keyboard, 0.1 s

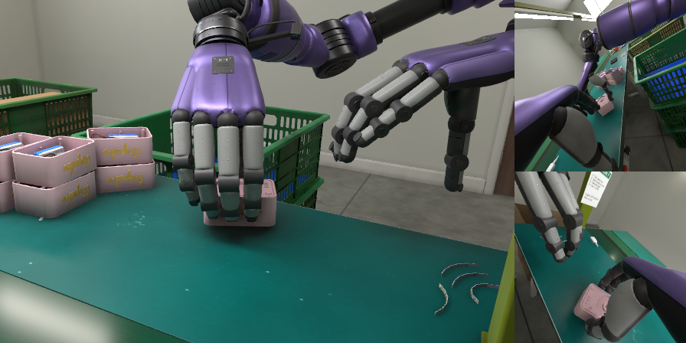R -11 278 682, 7 100 0, 4 0 -100, 76, tips 26 28 217, 36 131 219, 7 131 219, -22 131 213, -48 128 191. L 236 214 690, -28 96 -1, 96 28 5, 168, tips 26 19 216, 37 -182 218, 7 -183 219, -22 -184 213, -49 -181 180. Camera 1075, 1 33 94, 100 -4 0

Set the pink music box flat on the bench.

R> a1 f2 s1 x15
